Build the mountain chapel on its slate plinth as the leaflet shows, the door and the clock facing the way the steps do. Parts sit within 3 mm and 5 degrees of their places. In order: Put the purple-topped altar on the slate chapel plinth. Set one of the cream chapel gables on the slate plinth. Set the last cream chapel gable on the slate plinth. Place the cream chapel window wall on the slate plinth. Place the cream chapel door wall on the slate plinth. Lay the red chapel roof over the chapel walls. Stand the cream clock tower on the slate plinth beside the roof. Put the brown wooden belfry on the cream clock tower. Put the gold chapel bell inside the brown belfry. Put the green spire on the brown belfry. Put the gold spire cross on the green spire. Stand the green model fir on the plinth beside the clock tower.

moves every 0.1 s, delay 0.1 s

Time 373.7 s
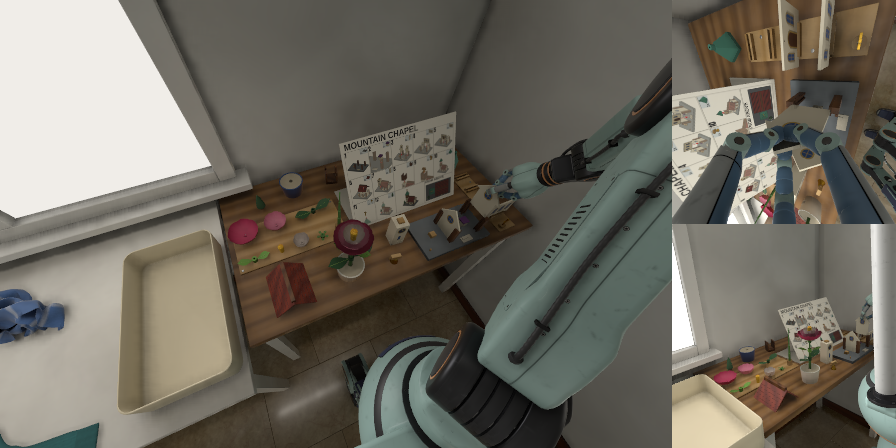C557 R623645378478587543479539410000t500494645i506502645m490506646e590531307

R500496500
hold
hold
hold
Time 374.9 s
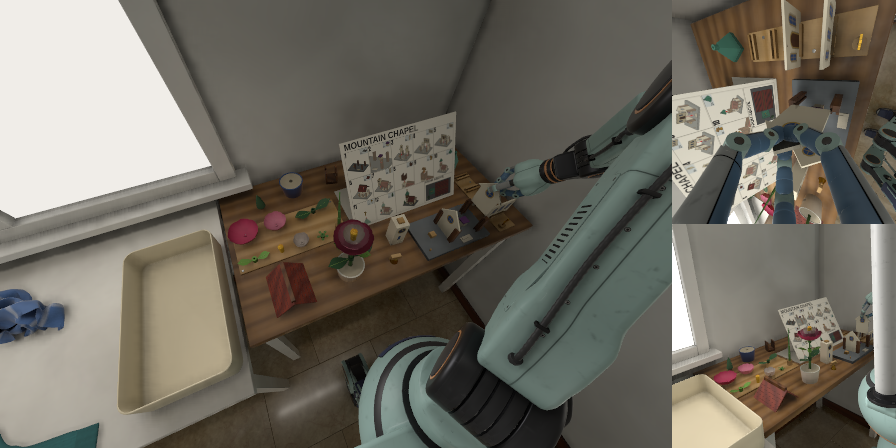C557 R623644378478587543479539410000t500494645i506502645m490506646e589531307

R500509500
R500506500
R500502500
hold
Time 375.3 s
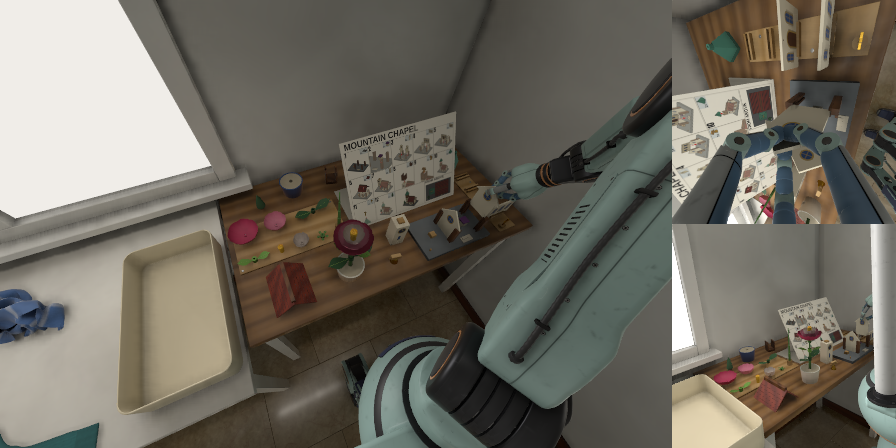C557 R623647378478587543479539410000t500494645i506502645m490506646e590532308

hold
R500507500
R500515500
R500522500
R500526500
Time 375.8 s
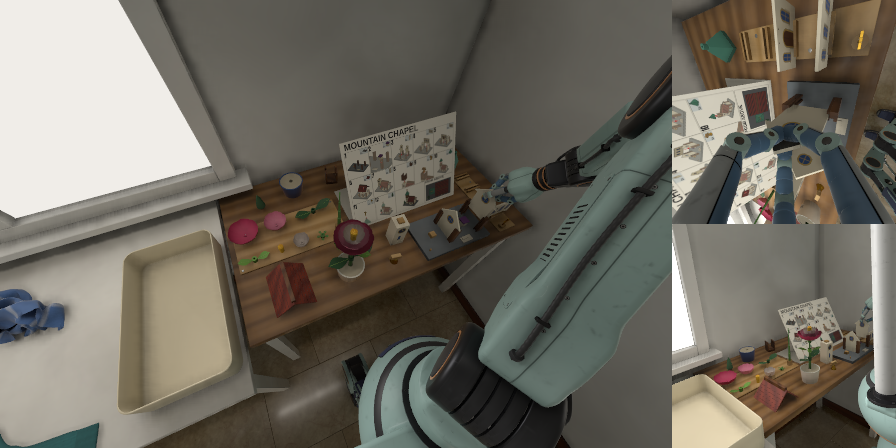C557 R623652378478587543479539410000t500494645i506502645m490506646e591534309

R500526500
R500521500
R500514500
R500508500
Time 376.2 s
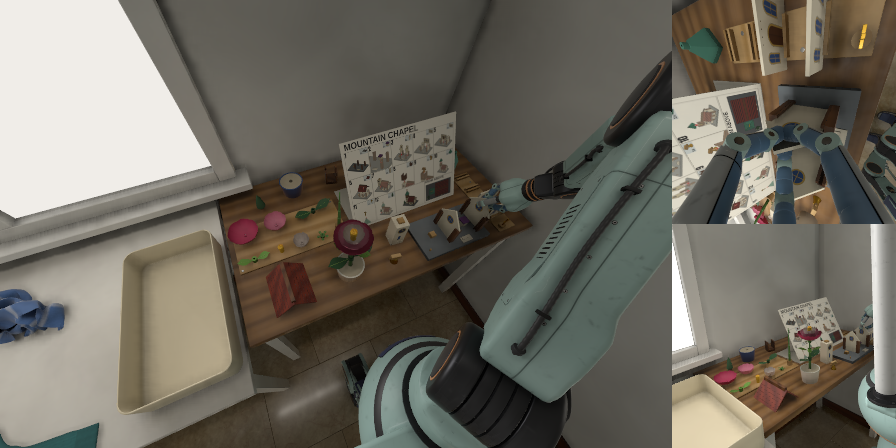C557 R623662378478587543479539410000t500494645i506502645m490506646e595540313

R500503500
R500501500500500499500
hold
Ri475487479
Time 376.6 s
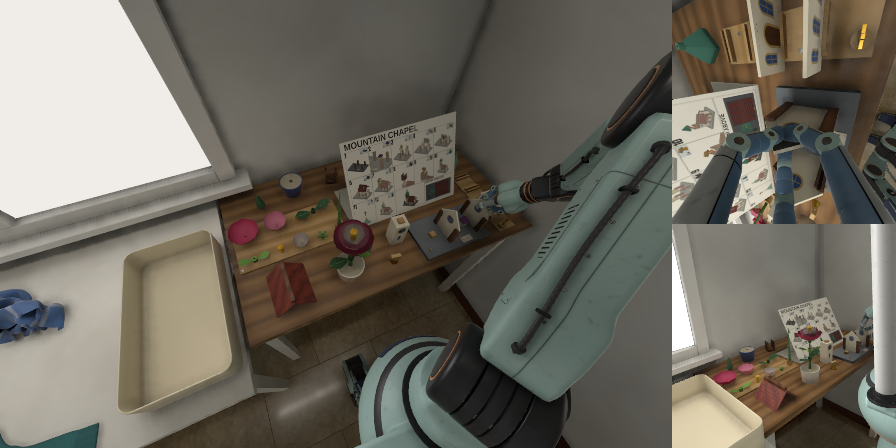C557 R623663378479588543480539410000t500494645i506502645m490506646e595541314

hold
R500497500
R500494500
R500488500
R500483500
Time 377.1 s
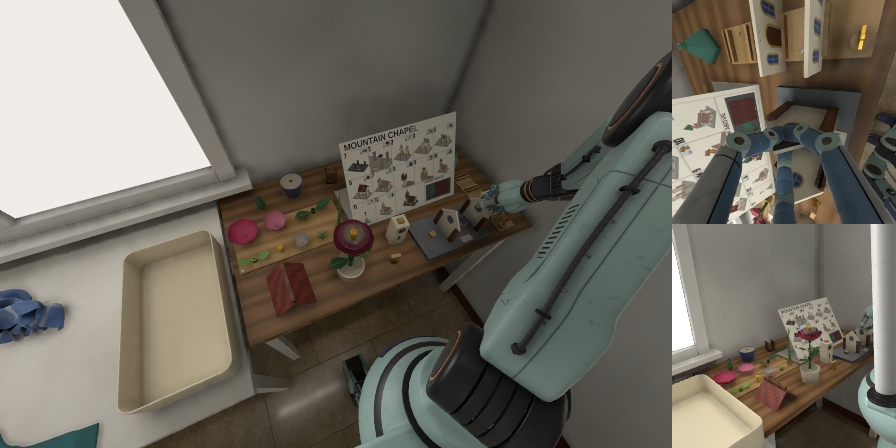C557 R623662378479588543480539410000t500494645i506502645m490506646e595540313

R500481500
R500480500
R500480500
R500480500
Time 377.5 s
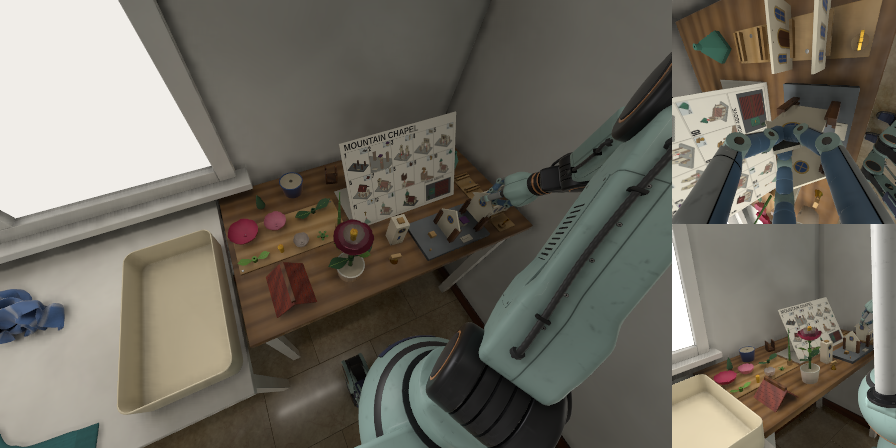C557 R623654378479588543480539410000t500494645i506502645m490506646e592536310

R500481500
R500482500
R500486500
R500491500
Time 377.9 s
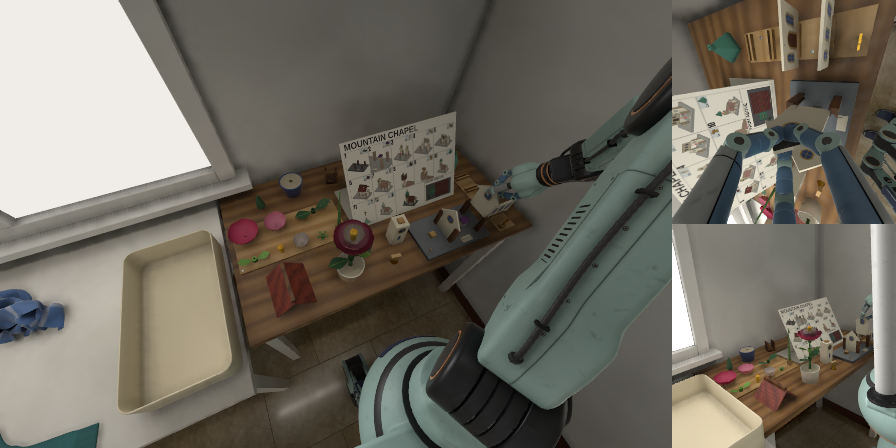C557 R623645378479588543480539410000t500494645i506502645m490506646e590531307

R500496500
hold
hold
hold
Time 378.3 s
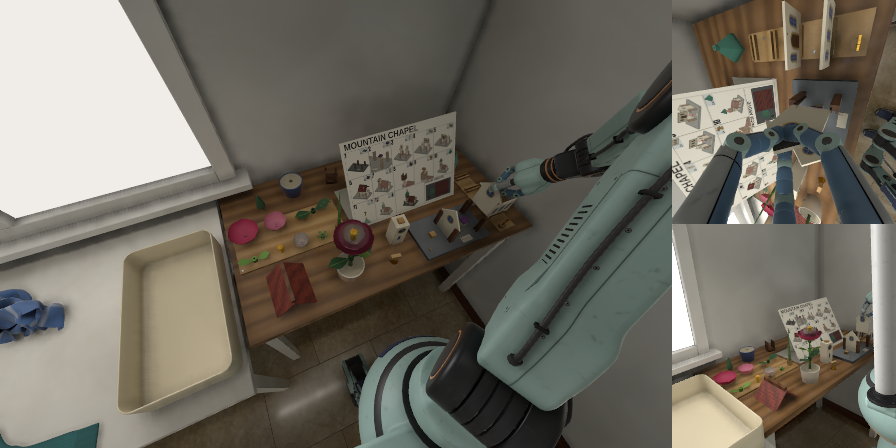C557 R623643378479588543480539410000t500494645i506502645m490506646e589530306

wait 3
R500501500500500501500
R500503500500501501500
R500504500
R500505500
R500506500
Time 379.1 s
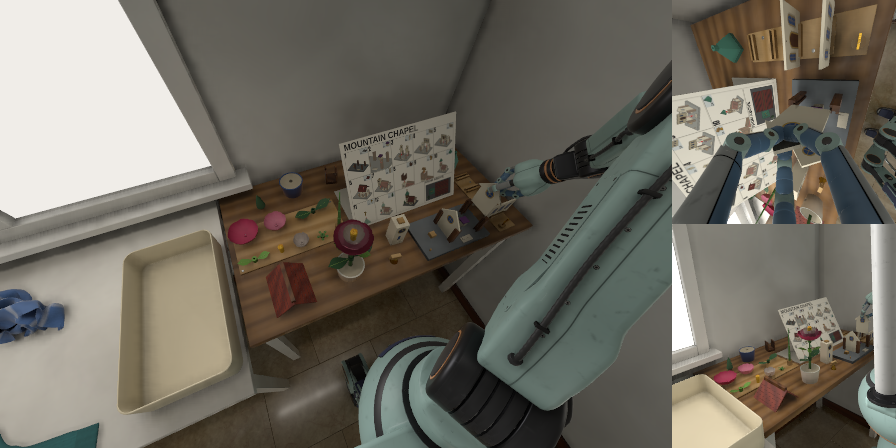C557 R623644378479587543478539411000t500494645i506502645m490506646e589531307

R500508500
R500511500
R500515500
R500522500
